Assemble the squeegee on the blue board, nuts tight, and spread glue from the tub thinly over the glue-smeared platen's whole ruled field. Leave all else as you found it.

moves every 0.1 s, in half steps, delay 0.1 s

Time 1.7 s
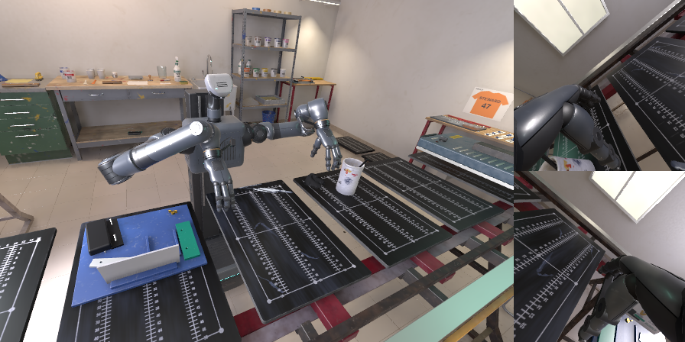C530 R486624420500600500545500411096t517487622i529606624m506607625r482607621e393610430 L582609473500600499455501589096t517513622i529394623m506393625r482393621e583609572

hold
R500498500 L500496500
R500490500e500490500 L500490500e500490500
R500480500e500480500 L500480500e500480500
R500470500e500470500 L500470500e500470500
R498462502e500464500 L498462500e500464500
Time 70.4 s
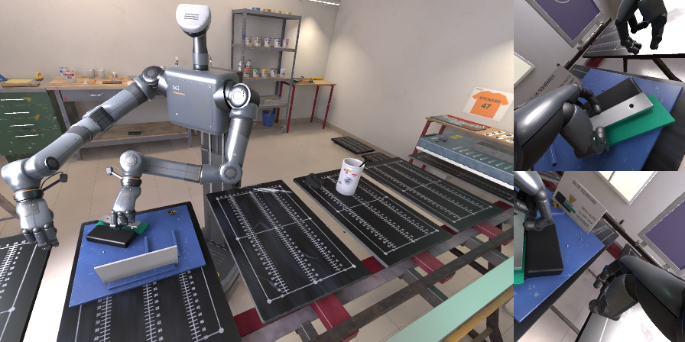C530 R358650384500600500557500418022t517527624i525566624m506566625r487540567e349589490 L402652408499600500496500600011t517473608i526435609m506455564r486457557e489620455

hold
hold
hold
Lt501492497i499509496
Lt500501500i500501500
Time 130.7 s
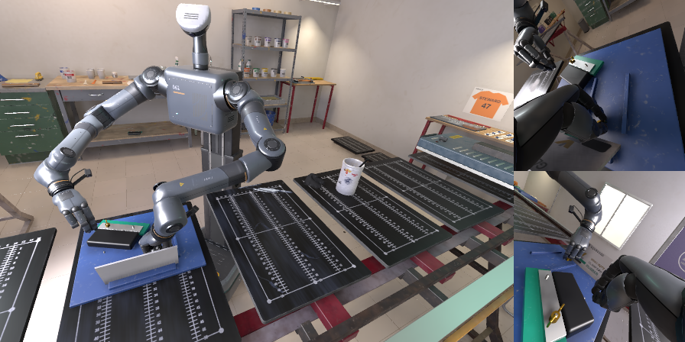C530 R385642392537591479563459434000t516542623i524553625m506550624r487541561e342591502 L444656379514599493590484459000t517461624i524444625m506456575r487460567e523583424

L506512499500488500500t500496498i499505498r500500499
L504512503500482500500t501492496i499508496m500500497r500500497
R502500498 L505510507500476498500t501487495i499509495
L503510512500472498500t502489496i499509496m500500497r500500497
L502508516500470498500m500500497r500500497
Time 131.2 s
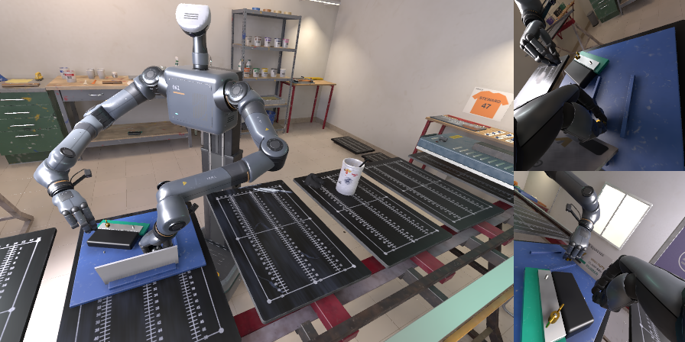C530 R385642392537591479563459434000t516542623i524553625m506550624r487541561e342591502 L444656379515599495595484474000t516459623i524447624m506456572r487459564e527583426

L500506518500470498500m500500497r500500497
R498500502 L498506518502472500500m500500497r500500497
L498506516502478500500
L497506512500484500500i500506498m500500497r500500497
L497506510500490500500t502496499i500503499m500500499r500500499
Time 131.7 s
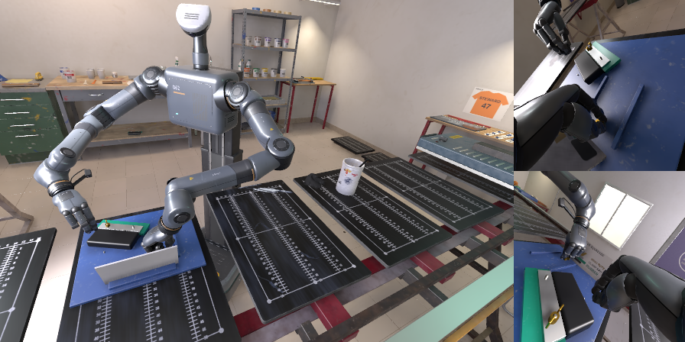C530 R386642392537591479563459434000t516542623i524553625m506550624r487541561e342591502 L444656383516599499599484498000t515459623i524448624m506456569r487459560e531584429

Lt501500500i500499500m500500501r500500501
L499506506502498500500t500501500
Lt500501500i500497500
Lt500501499i500496500
Lt501502500i501494501
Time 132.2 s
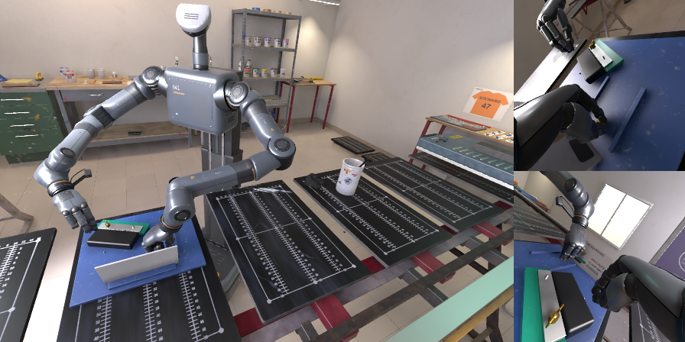C530 R385642392537591479563459434000t516542623i524553625m506550624r487541561e342591502 L443656383516599500599484501000t514463623i524448623m506456569r487459561e532584429

Lt501509500i501487502m500500503r500500503
Lt502511500i501484503m500500504r500500504
R502500500 L500502504t502508500i502482503m500500504r500500504
Lt501503500i502481503m500500503r500500503
Li502482503
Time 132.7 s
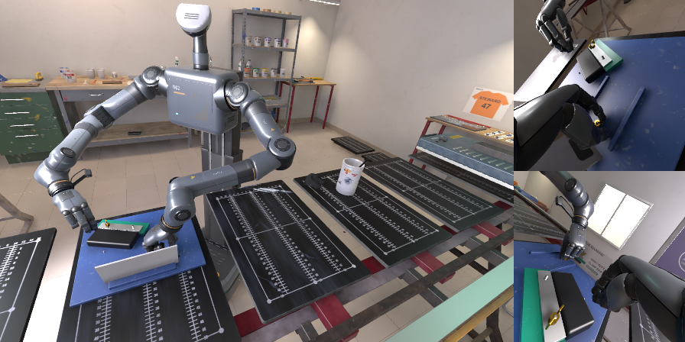C530 R386642392537591479563459434000t516542623i524553625m506550624r487541561e342591502 L444656383516599500599484501008t517473623i525441623m506456573r487460565e532584429

R496500498 Li502483503
L494496501t500499500i501483503m500500501r500500501
L494484501i501483504
L496468500
L500454500i500502501
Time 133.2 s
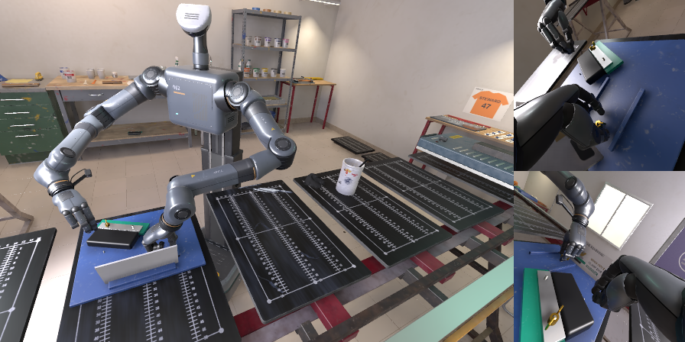C530 R385642392537591479563459434000t516542623i524553625m506550624r487541561e342591502 L443654384516599500599484501016t517472623i526423626m506456575r487460567e533582429

L502454500i499512499
R504500502 L502464502i499513498
L502476500
Li500504499
hold
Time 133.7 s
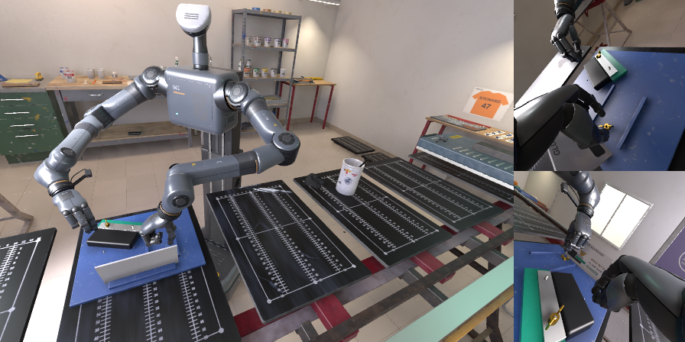C530 R386642392537591479563459434000t516542623i524553625m506550624r487541561e342591502 L444644384516599500599484501010t517472623i525434625m506456575r487460567e534579428

hold
hold
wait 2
L498500500
hold
hold
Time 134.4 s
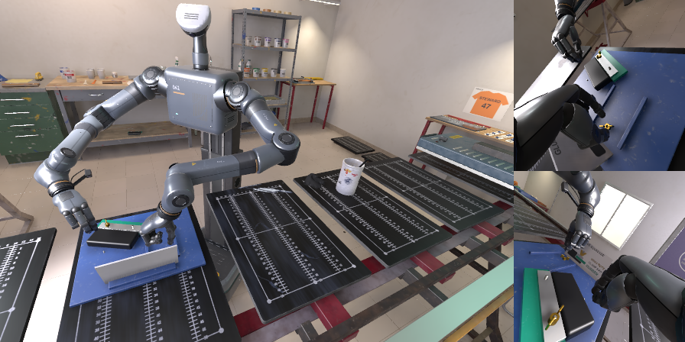C530 R386642392537591479563459434000t516542623i524553625m506550624r487541561e342591502 L443645383516599500599484501009t517472623i525435625m506456575r487460567e534579428

R498498500 L498500502
Lt500502501i500497501m500500501
Lt500511502i501486503m500499513
Lt500525502i502475502m500483536
Lt500535499i503466499m500453547
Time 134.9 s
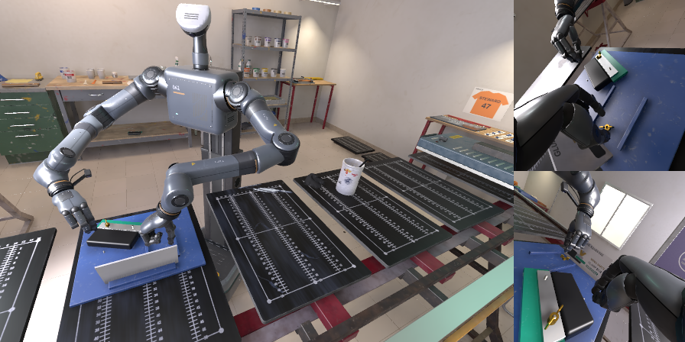C530 R385642392537591479563459434000t516542623i524553625m506550624r487541561e342591502 L443645384516599500599484501026t517482625i526422627m506455590r487460567e534579428

Lt500531497i503474497m500441536
L500498500i502483496m500456514
R500500502 Lm500475501
hold
L500500500
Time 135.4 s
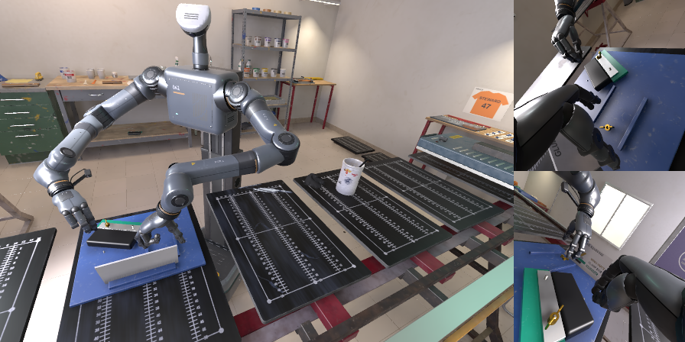C530 R385642392537591479563459434000t516542623i524553625m506550624r487541561e342591502 L443644384516599500599484501096t517512622i529397624m506394625r487460567e534579428

Lt500501500
L500498498500504500500t500490502i500503501m500504500
L499494494500510504500t500484502i499508500m500510500
R502500500 L499492490501516508500t500483501i499511500m500511500
L496494484503524512500t500489500i499509499m500511500
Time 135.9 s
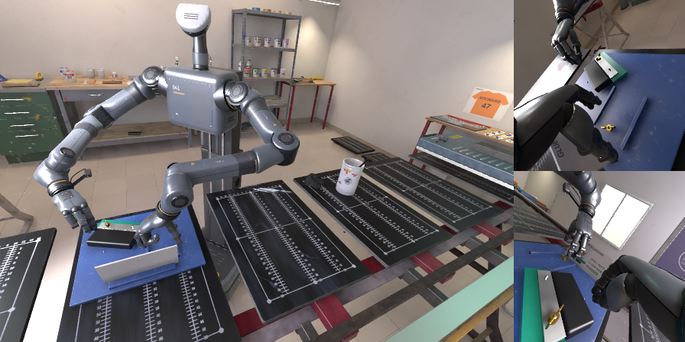C530 R385642392537591479563459434000t516542623i524553625m506550624r487541561e342591502 L443643382513599499599487494079t517499624i528405625m506402625r487460567e533579428

L496498480504530514500t500490500i499509500m500512500
L496500480504532516500t500488500i499511500m500512500
L496504482502530514500t500484500i499512500m500512500e476506489
L497514488501520510500i499510500m500512500
L498520496501510506500t500491500i499511500m500512500
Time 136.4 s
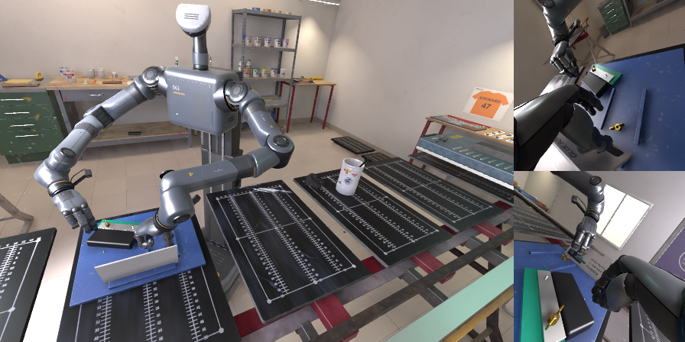C530 R386642392537591479563459434000t516542623i524553625m506550624r487541561e342592502 L441645378501600500595499468044t517480624i526421625m506419625r487460567e528581425

L500512500t500494500i499512500m500512500
R500500500 Lt500498500i499506500m500506500
Lt500497500i500505500m500506500
Lt500497499i500503499m500502499r500500499
L500502502500504500500t500500499i500502500m500501500r500501500
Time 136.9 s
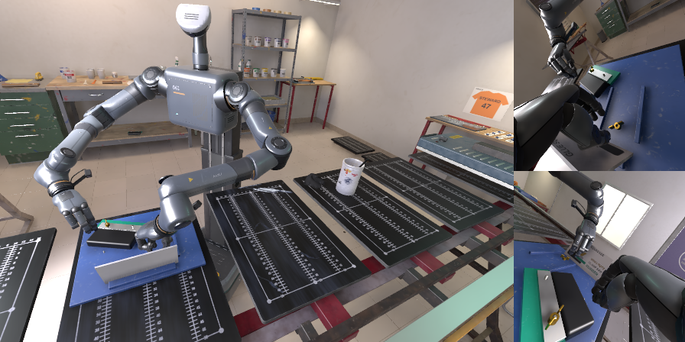C530 R386642392537591479563459434000t516542623i524553625m506550624r487541561e342592502 L441646378500600500594500467026t517475624i525432625m506431625r487460567e527582426

L501510506500510500500t500499500m500501500r500501500
Ri500498499 L501516510500518500500r500500501
L501522512500524500500
R498500500 L497526512500522500500
L497530508500514498500
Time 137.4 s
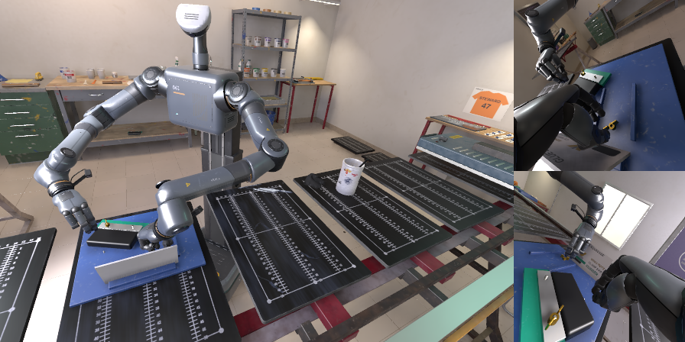C530 R385642392537591479563459434000t516542623i524553625m506550624r487541561e342592502 L441651380500600500588500452025t517474624i525433625m506432625r487460567e524584425

L498530504
L502530500
L502526502
R502500500
R500500500
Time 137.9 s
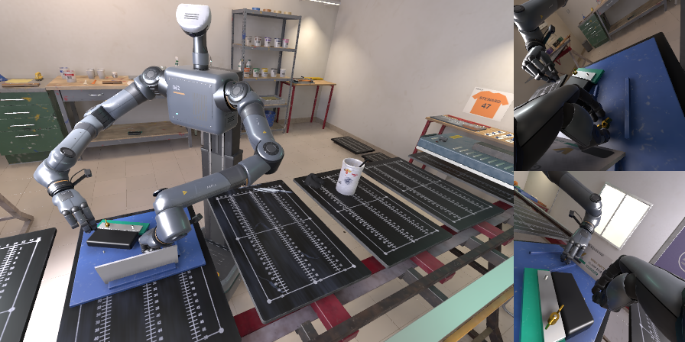C530 R386642392537591479563459434000t516542623i524553625m506550624r487541561e342592502 L441656381500600499586500450025t517474624i525433625m506432625r487460567e521586425

L502514500i500499500
hold
L504510500
L506500501i500499500
L508492501t500496500i500504500m500505500
R502500498 L506492499t500495500i500505500
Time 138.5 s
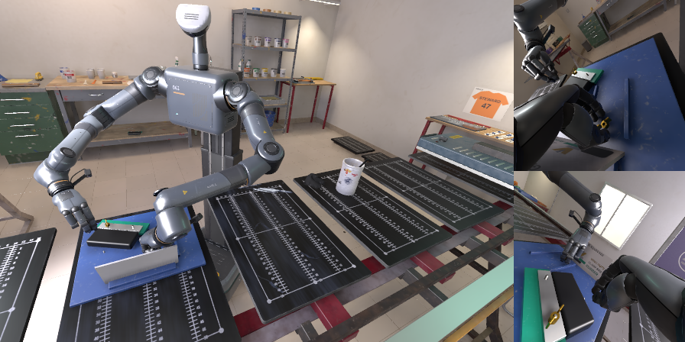C530 R385642392537591479563459434000t516542623i524553625m506550624r487541561e342592502 L442656381501600500586499450024t517473624i525433625m506433625r487460567e522586425

Lt500495500i500505500m500505500
L500498502t500495500i500505500m500505500
Ri500497499 Lt500496500i500505500m500505500
Lt500496500i499505500m500505500
Lt500495500i499506500m500506500
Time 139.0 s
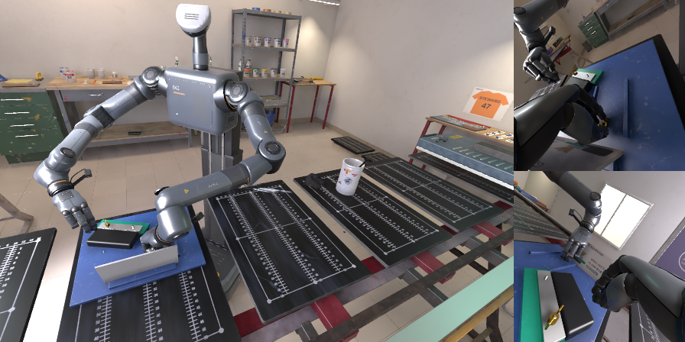C530 R385642392537591479563459434000t516542623i524553625m506550624r487541561e342592502 L442655381500600500586499450008t517466624i525441625m506441625r487460567e523586425

Lt500495500i499506500m500506500
Lt500500499i500501500m500506500
Lt501494498i500504498m500502498r500500499
L502496500t501492497i500504498m500502498r500500497
L502482500t501491498i500505499
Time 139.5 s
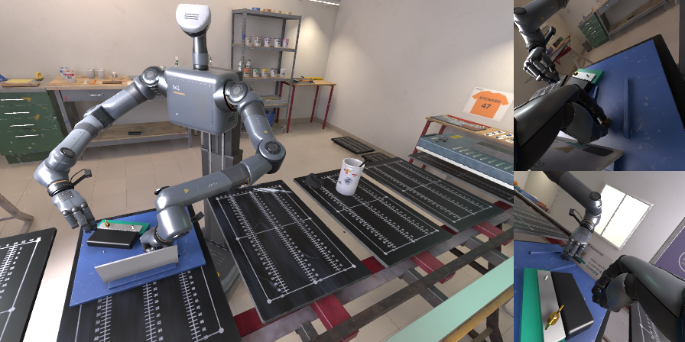C530 R385642392537591479563459434000t516542623i524553625m506550624r487541561e342592502 L442655381501600500586499450001t517463623i524445624m506446624r487460566e523586425

L500468500i500504499m500502499r500500497
L500464500m500503499r500500498
L500472500t501492498i500505498m500504498r500500497
L498486500t501491497m500505498r500500497e502488496
Lt501490497i500505498
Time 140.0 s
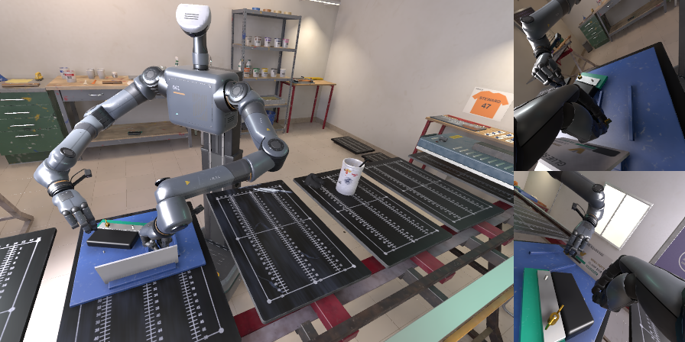C530 R386642392537591479563459434000t516542623i524553625m506550624r487541561e342591502 L442648381500600500586499450000t517461623i524446624m506446624r487460562e525582425

Lt501489496i500506498m500506497r500499497
hold
Lt501488496r500499498
hold
Li499506498m500506497r500499498
hold
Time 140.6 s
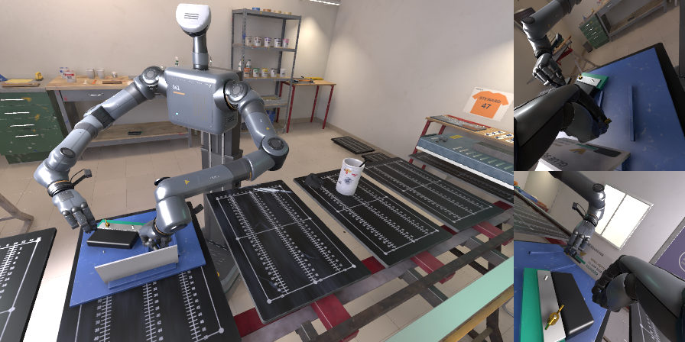C530 R386642392537591479563459434000t516542623i524553625m506550624r487541561e342591502 L442648381500600500586500450000t517461623i524446625m506446624r487458558e525582425

hold
R502516502 L495498507500492502500
R502532502 L487496512500484502500
R504536502 L480494517500472500500
R502530500 L472492521500462500500
R500524500 L465492528500452500500
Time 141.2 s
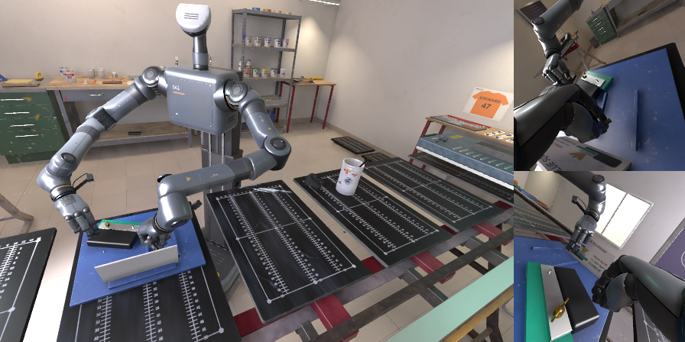C530 R386648392537591479563459434000t516542623i524553625m506550624r487541561e345595501 L439647383500600500593500464000t517461623i524446625m506446624r487458557e529582427

R500518502 L458490533500446500500t501487495i499507497m500507497r500499499
R500510502 L454490536500444500500t502485494i499508497m500508496
R500508502502500500500t501509497i499494498m500496498 L452490536500442500500t502483494
Rt504525488i499485494m500488493 L454492536500440500500t502483493i499509496m500509495
Rt507538476i498478488m500481487r500500499 L454490534500442502500
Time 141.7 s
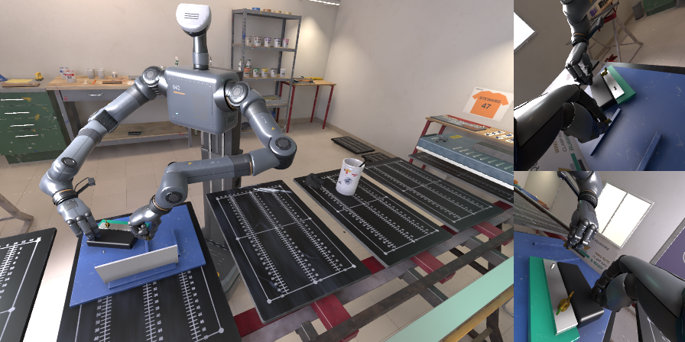C530 R386650392537590479562459434000t517544622i524553625m506550624r487541561e346595501 L427644392501600500599499515000t517460623i524446625m506446624r486457556e532586430

Rt506536476m500482488r500500497 L454490534500442502500
Rt507537475i498477488m500482488 L453490532500440500500
Rr500501497 L453490532498440500500
L455490532498444500500
R498504502i498476487 L461492527500452500500
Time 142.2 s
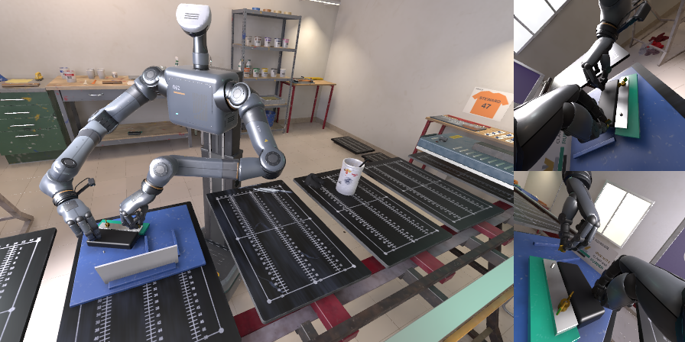C530 R386651391537590479563459434000t516548621i524553625m506548623r487542558e346595501 L414642402499600500576501565000t517460623i524447624m506446624r486457556e521602436

Rm500482488r500501499 L470496520500462500500
L481508512500476500500
Rt507533479i498478489m500484490r500501498 L491518507500488498500
Rt505526484i499482492m500487493r500501498 L496516502t501486495i500506498m500508496
Rt503520489i499486494m500491495r500501498 Lt501489496i500505498m500507497
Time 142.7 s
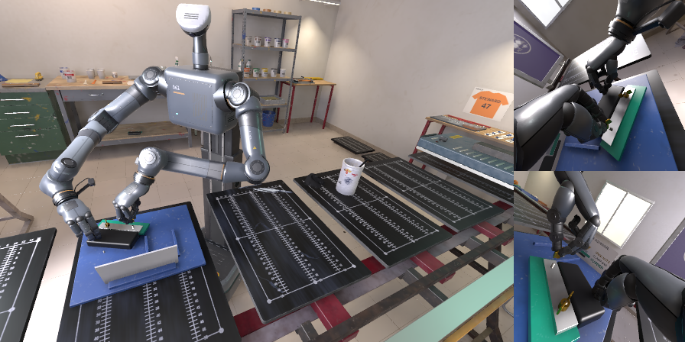C530 R386651392537590479563459434000t516548621i524553625m506548623r486543556e346595501 L408643406499600500557500582000t517460623i524447624m506446624r486457556e513607438

Rt502512493i499490496m500495497r500501498
Rt500505496i500494498m500498499r500501498
Rt500497499i500499500m500502502r500501498
Rt500496500i500500501m500503503r500500501
Rt500497500r500499503 L502500498
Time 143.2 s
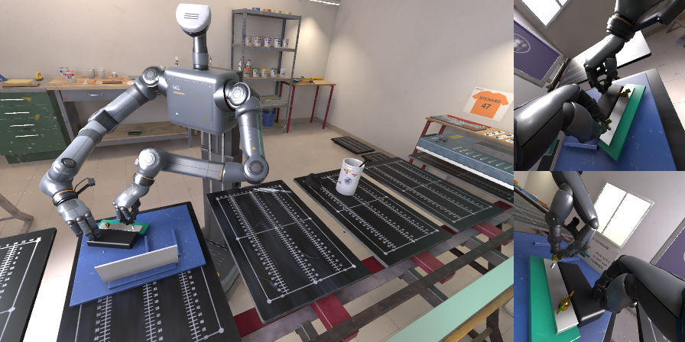C530 R386651392537590479563459434000t517543621i524553625m506549623r486543554e346595501 L408643406500600500557500582000t517461623i524447624m506446624r486457556e513607438

Rm500504502r500499505
R502506500r500498505
L500500498
Rm500503502r500499502
Rt501515494i499490496m500495498r500500502
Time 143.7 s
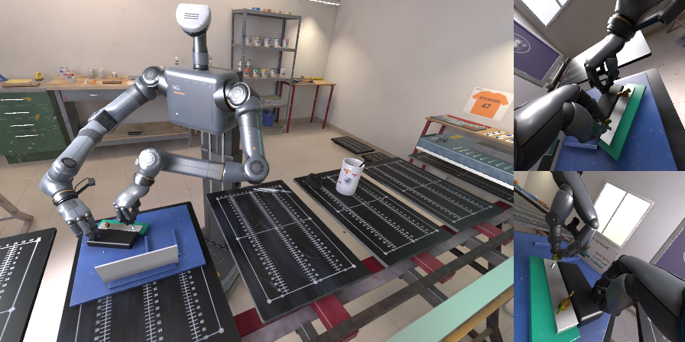C530 R386651392537590479562459433000t517542621i524554626m506549624r487541560e346595501 L408643406500600500557500582000t517461623i524447624m506446624r486457556e513607438

Rt504531484i499481490m500487492r500500501 L500504498
R502508500t506538477i498477487m500483488r500501499 L502512496500502500500
Rm500483488r500500497 L502514498500504500500
R498510502t507534478r500501497 L502512498
R498512502r500501497 L500512500
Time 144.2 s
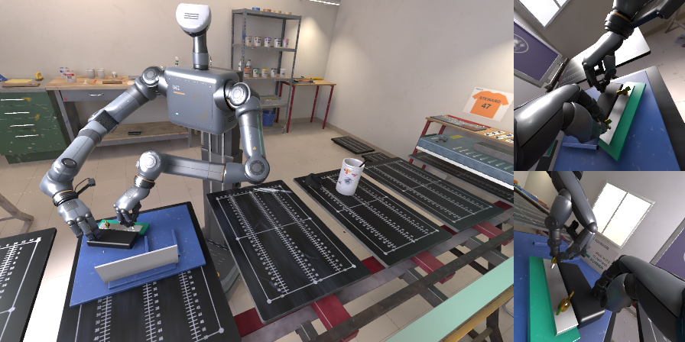C530 R386651391537590479563459434000t516548619i524553625m506548622r487542558e346596501 L409646405500600500559500581000t517461623i524447624m506446624r486457556e514607439

Rt507534478i498476487m500483489 L498512500
R498512502 L498508500
R498512502t505528483i498479490m500486492r500501498 L498508500t501486495i500506498m500508496
Rt504521487i499483492m500489494r500501498 Lt501484494m500509495
Rt502514492i499488495m500493497r500501498 Lt502483493i499508497m500510495
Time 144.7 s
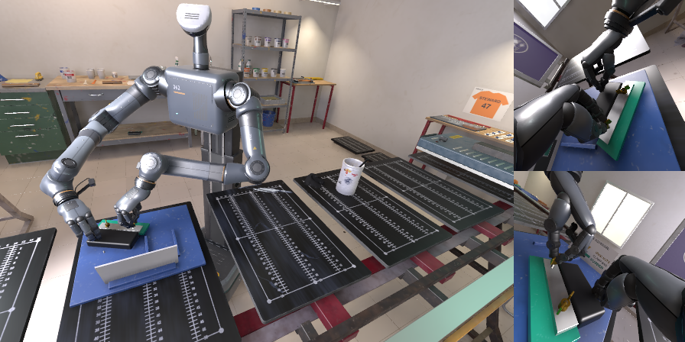C530 R386651392537590479563459434000t516549620i524554625m506549623r486544555e346596501 L409647405499600500559500581000t516460623i524446624m506446624r486457556e513608439

Rt501507496i499492497m500496499r500501498 Lt501489496i500505498m500507496
Rt500499499i500496499m500500501r500501498
Rt499494501i500499501m500503503r500501499
Rr500499502 L500504498
Rt499495500i500499500r500499504 Lt500491497i500504498m500505497
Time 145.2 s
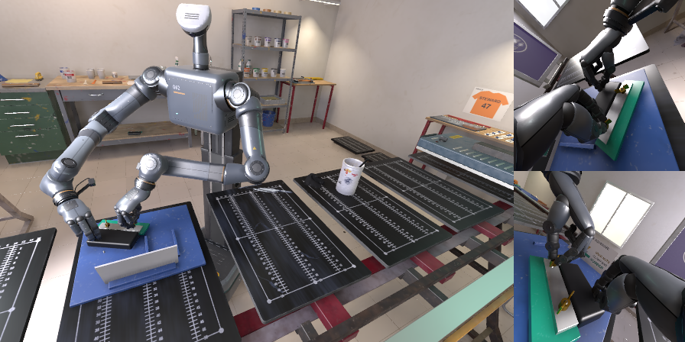C530 R386651392537590479563459434000t517544620i524555626m506549623r486543554e346596501 L409648405499600500559501581000t517461623i524446624m506446624r486457556e513608439

Rr500498505 L500504498t500497499i500501499m500502499
R500514500r500499504 Lt500501500i500499500m500499500
Ri500499500r500499503 Lt500502500i500499500m500499500
Lt500502500i500498500m500498500
Ri500499500 Lt500503500i500498500m500498500
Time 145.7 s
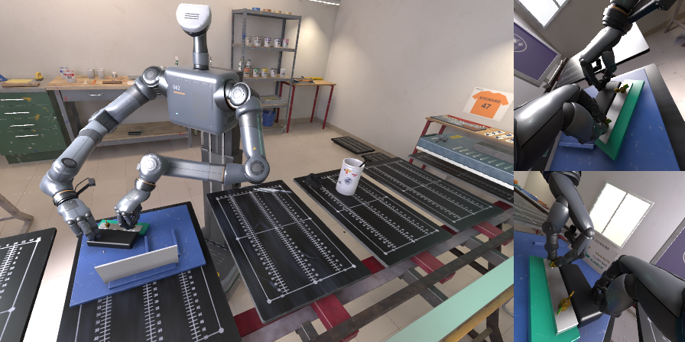C530 R386651392537590479563459434000t517542619i524554626m506548623r487541560e346596501 L409648405499600500559500581001t517462623i524444624m506444625r486457556e513608439

Lt500507500i501493500m500494499r500501502
Ri500499500 Lt500513501i501488501m500489500r500501505
Ri500498500 Lt500516500i501484500m500484500r500501505
Lt500513500i501487500m500487500r500501505
Rr500500501 Lt500508500m500492500r500501505
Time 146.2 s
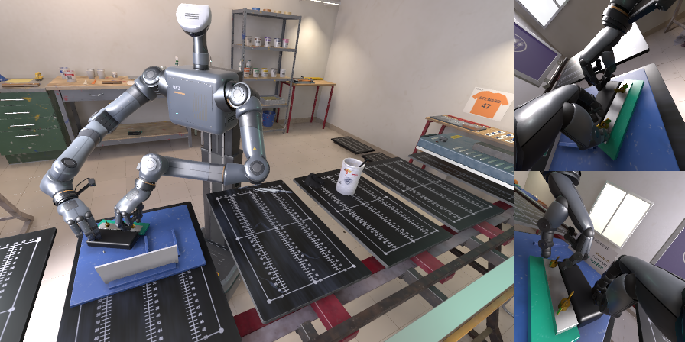C530 R386651392537590479563459434000t517542619i524552626m506549623r487541560e346596501 L409648405500600500559500581033t517478623i526429624m506429624r487458561e513608439

Lr500501505
Lr500501504
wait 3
Rt499500501
L498502496
Ri500499499 L495502495
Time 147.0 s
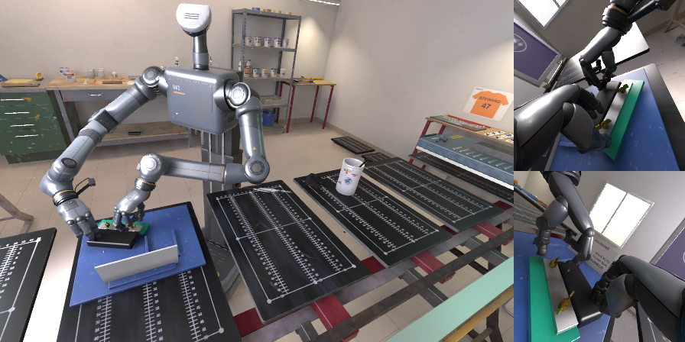C530 R386651392537590479563459434000t517541620i524552625m506549623r487541561e346596501 L409648405500600500559500581039t517482623i526426624m506426624r487460567e513608439

Rt500508498i500495498m500499500 L495502493
Rt503524490i499487494m500491495 L495502493
Rt506538478i498479488m500484489r500500498 L495502493
Rt507539476i498479487m500483488r500500497 L497502490
Rt507537477i498478487m500483489 L504502479
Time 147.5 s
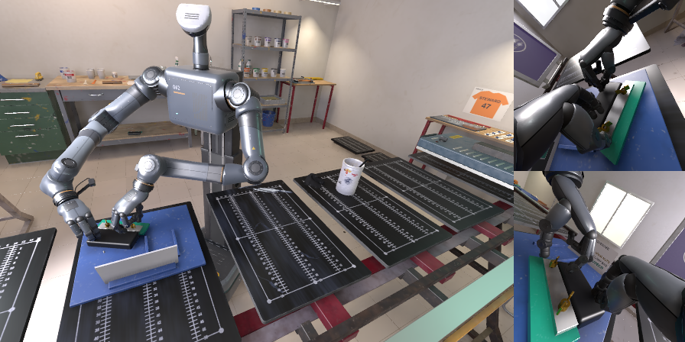C530 R386651391537590479563459434000t516547620i524551625m506548622r487541560e346596501 L408648404500600500559500581039t517482623i526426624m506426624r487460567e512608439

Rr500501498 L512500468
R498512502t507534478r500501498 L503500461e502486486
L489502461
Rr500501499 L472502469
Rt507531480i498478489m500484490r500501498 L462502482t500497500
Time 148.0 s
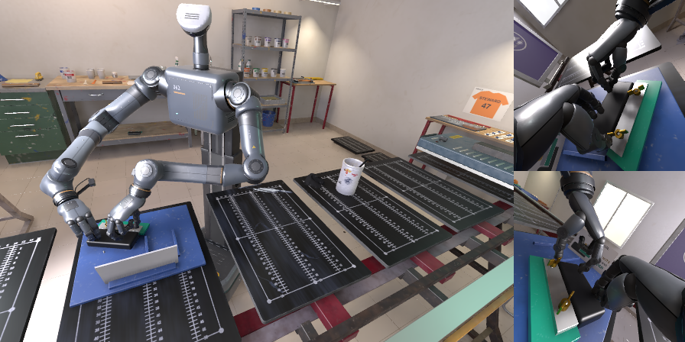C530 R386651391537590479563459434000t516549620i524552625m506549622r486542557e346596501 L407648395500600500559500581042t516484624i526426624m506426624r487460567e510605436

Rt505525485i499482492m500487493r500501498 L460502503t501496500
Rt503518489i499486494m500491495r500501498 L464500520
Rt502511493i499490496m500494498r500501498 L478500533t503495500
Rt500503497i499494498m500498500r500501498 L493502539
Rt499496500i500498500m500501502r500501498 L509502539
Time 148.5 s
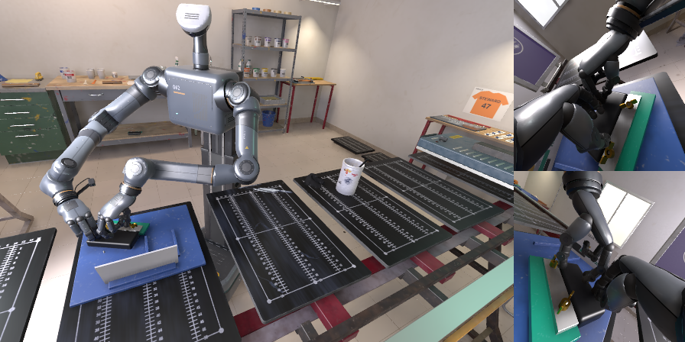C530 R386651392537590479563459434000t516547619i524553625m506549623r486544554e346596501 L400648400499600500559501581035t516477623i526426624m506426624r487460567e504607436

Rt499494501i500500501m500503503r500500501 L526504529t503502500
Rr500499503 L538504512t502504500
Rr500498505 L541504493t501506500
R502514500t499498500m500503502r500498505 L533502476t499507500e532488494
Re498496496 L522504463t497507500
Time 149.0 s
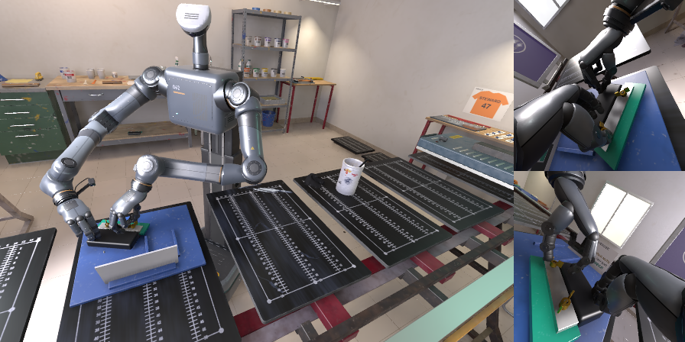C530 R386651392537590479562459434000t516542620i524553626m506550624r487542559e346596501 L408648403499600500559500581037t521479623i526426624m506426624r487460567e513607438

Rr500500502 L505502455t496505500
L487502457t495502500
Rr500500501 L470500469
L460500485t497496500
L460500505t499494500
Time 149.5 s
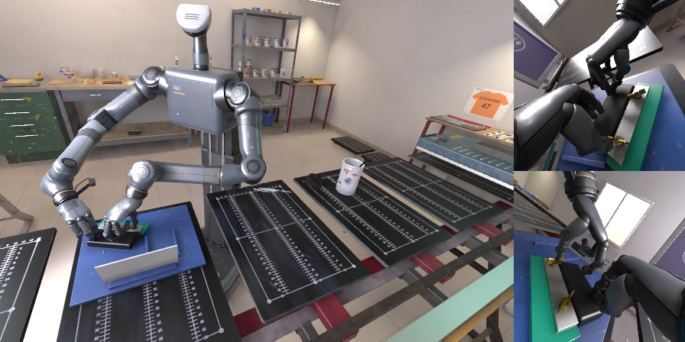C530 R386651392537590479563459434000t516542620i524552625m506549623r487541561e345595501 L404649395500600500559500581046t514488623i526426624m506426624r487460567e508606435

Rt501507498i500496498m500500501r500500501 L466500520t501492501
R500512502t503523490i499487494m500491496 L478500533t503492501
Rt506537479i498479488m500484490r500500499 L493502541t504494501
Rt507538477i498479488m500483489r500500497 L513502539t505498500
Rt508536478 L530504529t504502500
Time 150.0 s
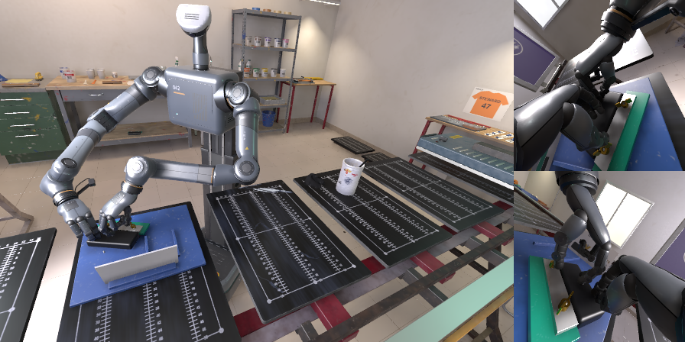C530 R386651392537590479563459434000t516547619i524551625m506549623r487541560e345595501 L401648403499600500559501581033t515475624i526426624m506426624r487460567e506608437

Rr500501497 L539504509t503505500e539496505
L541504489t501508501
Rt507533478i498477487m500481488r500501498 L531502472t499508501
Rt506528483i498480490m500484491r500501498 L518502462t497507500
R500512500t504521488i499485493m500488494r500501498 L499502458t496505500
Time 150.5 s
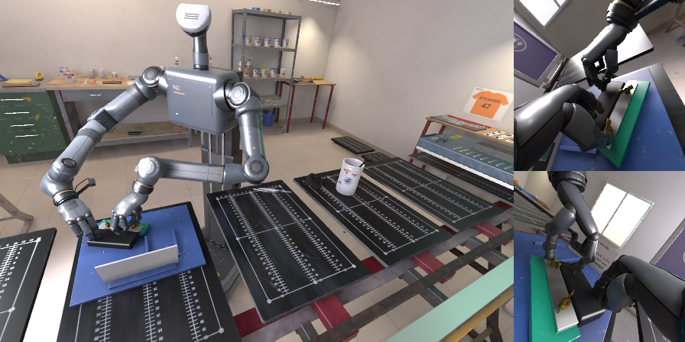C530 R386651392537590479563459434000t516549619i524552625m506550623r486543557e345595501 L409649400499600500559500581041t520483624i526426624m506426624r487460567e513606437

Rt503514492i499489495m500492496r500501498 L483502460
Rt501507496i499493498m500495499r500501498 L468500472t496498500
Rt500500499i500497499m500499501r500501498 L460500489t497495499
Rt499494501i500500501m500502503r500501499 L461500509t499492499
Rm500503503r500499502 L469500524t501491499
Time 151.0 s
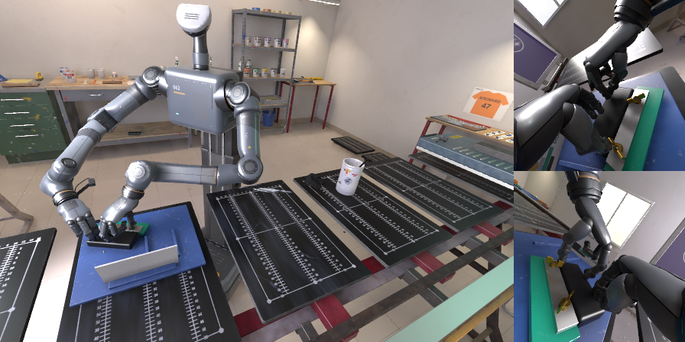C530 R386651392537590479563459434000t516545620i524554626m506549623r486543554e345595501 L402649396500600500559500581044t513486623i526426624m506426624r487460567e505606435

Rt499496500r500499504 L482500536t504492500
R498514502m500504503r500498505 L499502542
Rt499498500r500499504 L516504536t505499501e523506509
Ri500499500r500499503 L533504522t504503501
R500514500 L538504501t502505501
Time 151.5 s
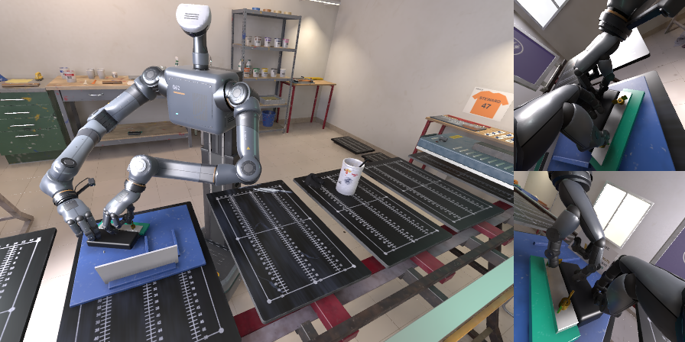C530 R386651392537590479563459434000t516542619i524554626m506550624r487542560e345595501 L403648404499600500559501581032t518474623i526426624m506426624r487460567e508608437

L539504485t500507501
R502514500i500499500m500503502 L528504468t498508500
Ri500499500 L515504458t497507500
Ri500499500 L495502456t496505500
Ri500499500 L477500460t496501500
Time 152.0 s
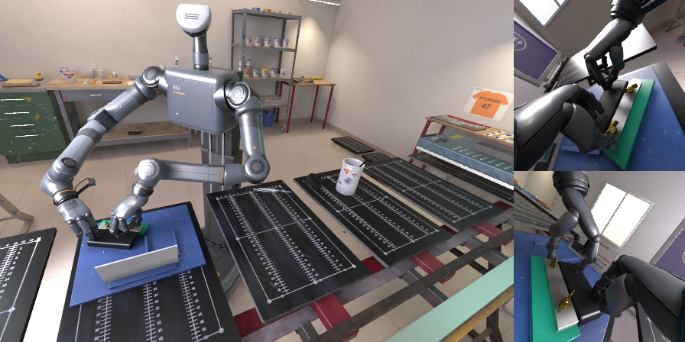C530 R386651392537590479562459434000t516542620i524553626m506550624r487541561e345595501 L409649398500600500559500581044t519486624i526426624m506426624r487460567e512606437

Ri500499500 L465500476t496498500
L461500491t498494500
Ri500499499m500503502 L471500497t500493500
Lt502492500
R500514500i500499499 L496502500t503493499
